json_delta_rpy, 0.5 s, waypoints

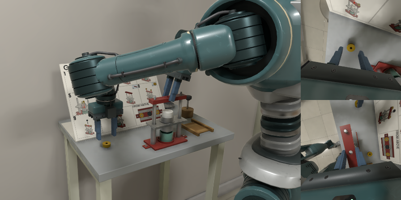R 361 -19 180, 9 27 -96, 94 -33 0, 28. L 500 158 51, 1 0 -100, -27 -96 0, 48. Base. Camera -137 752 473, 57 -76 -32, -79 -61 3

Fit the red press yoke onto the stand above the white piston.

{"right": {"position": {"x": -0.2, "y": -0.1, "z": -1.9}, "rotation": {"roll": 0.1, "pitch": 0.0, "yaw": 0.0}, "grip": 0.44}, "left": {"position": {"x": -0.2, "y": 0.1, "z": 1.0}}, "base": {"forward": -0.6, "left": 0.0, "turn_left": 0.0}}
